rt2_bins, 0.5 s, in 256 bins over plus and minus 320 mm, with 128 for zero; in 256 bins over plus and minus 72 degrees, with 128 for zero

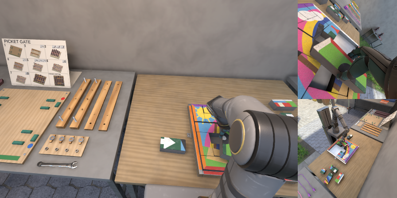R 367 -167 92, 0 0 -100, -26 -97 0, 52, tips 13 7 105, 18 71 105, 3 72 105. Base. Camera 21 164 670, 70 5 -71, 7 -100 0

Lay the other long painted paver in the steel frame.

0 114 99 128 128 128 63 137 128 128 128 128 128 128 128 128 128 128 128 128
